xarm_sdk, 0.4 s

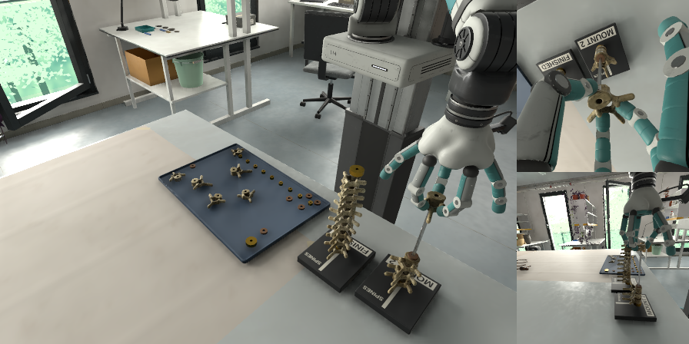R 494 532 257, 0 0 -100, 91 41 0, 32, tips 0 -23 146, 89 -29 145, 14 20 146, -14 20 146, -90 -29 145. Base. Camera 974 721 626, -45 -68 -59, -83 56 -2
arm.set_servo_cartesian([493.6, 531.6, 257.2, -179.9, 0.0, 113.9])
arm.set_gripper_position(170)
arm.move_thumb(0.0, -23.2, 146.0)
arm.move_index(89.3, -29.1, 144.9)
arm.move_middle(13.9, 19.5, 146.3)
arm.move_ring(-14.2, 19.7, 146.3)
arm.move_little(-90.0, -29.0, 145.1)
base.move(0.0, 0.0, 0.0)

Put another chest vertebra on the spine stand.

arm.set_servo_cartesian([494.6, 529.6, 252.0, -180.0, 0.2, 101.9])
arm.set_gripper_position(89)
arm.move_thumb(0.0, -13.2, 141.0)
arm.move_index(89.6, -29.1, 145.2)
arm.move_middle(6.9, 11.5, 141.3)
arm.move_ring(-8.2, 11.0, 141.3)
arm.move_little(-89.0, -29.1, 145.1)
base.move(0.0, 0.2, 0.0)
